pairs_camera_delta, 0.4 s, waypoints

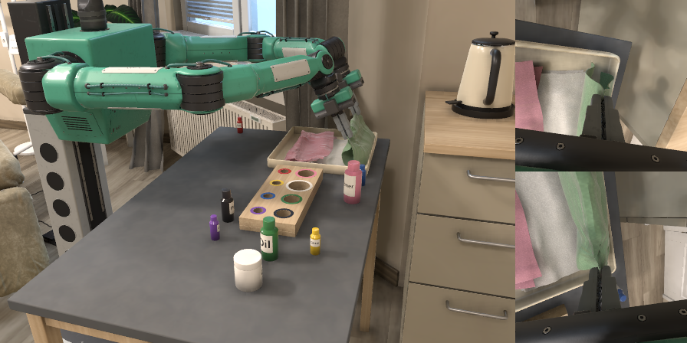R 251 -106 1313, 45 86 24, 84 -31 -44, 3. L 314 -192 1495, 44 87 24, 85 -30 -44, 2. Base. Camera 1355, -4 -91 -41

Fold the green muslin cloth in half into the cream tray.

R: position x=-15 y=+11 z=+11 rotation rx=-0.2 ry=-0.2 rz=+0.7 grip=+2 | L: position x=-16 y=+10 z=+10 rotation rx=+0.0 ry=-0.3 rz=+0.4 grip=+1 | base forward=+0 left=+0 turn_left=+0.0
